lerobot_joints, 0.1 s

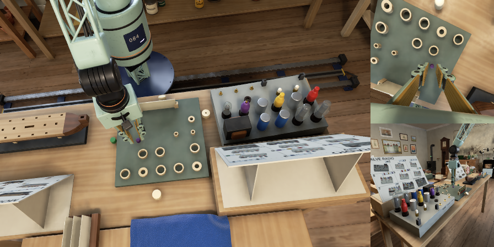R joints 31 38 110 0 32 -7, 654 -370 67, 0 0 -100, -39 -92 0, 29. Torso joints 11. Base. Camera 1109 -458 880, -39 27 -88, 68 73 -8
{"j1.pos": 30.5, "j2.pos": 38.4, "j3.pos": 109.8, "j4.pos": -0.3, "j5.pos": 31.6, "j6.pos": -7.5, "grip.pos": 16, "t1.pos": 11.5, "forward.pos": 0.0, "left.pos": 0.0, "turn_left.pos": 0.0}

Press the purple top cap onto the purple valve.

{"j1.pos": 30.5, "j2.pos": 39.6, "j3.pos": 110.3, "j4.pos": -0.3, "j5.pos": 29.9, "j6.pos": -7.4, "grip.pos": 16, "t1.pos": 11.4, "forward.pos": 0.0, "left.pos": 0.0, "turn_left.pos": 0.0}
